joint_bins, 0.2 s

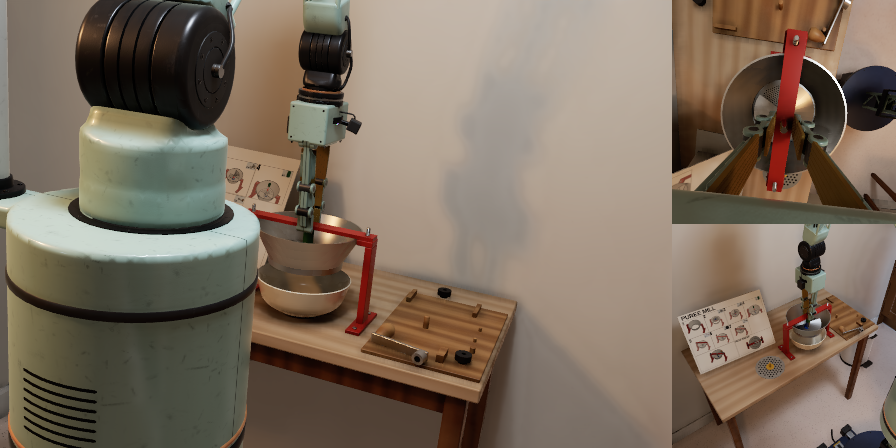R joints -3 43 124 -1 13 95, 655 36 195, 0 0 -100, -100 0 0, 29. Torso joints 275. Camera -732 -500 623, 91 31 -28, 35 -93 11

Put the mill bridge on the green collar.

127 128 128 123 128 134 79 128
